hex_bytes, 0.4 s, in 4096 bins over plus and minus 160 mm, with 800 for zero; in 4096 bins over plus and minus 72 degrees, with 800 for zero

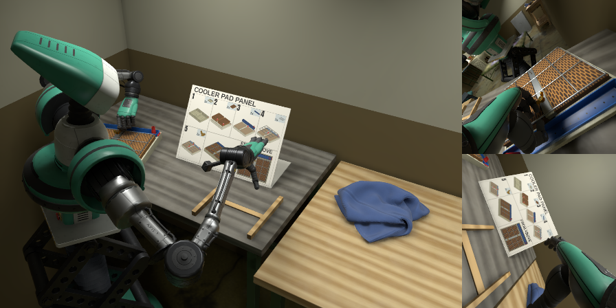R 79 892 1250, 44 86 24, 3 -28 96, 96, tips 15 -33 109, 21 127 110, 4 128 111, -12 128 107, -30 122 87. L -449 1044 1749, -2 100 1, 26 -1 97, 7, tips 18 -31 106, 18 -62 108, 6 -43 74, -10 -41 66, -21 -39 59. Base. Camera 1923, 0 56 83, 100 1 0

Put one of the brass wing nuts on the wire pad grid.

8008008008008008000008008008008008008008008008008008008008008008007E98057D980480148CEE8800800800800800800800800800800800800800800800800800800
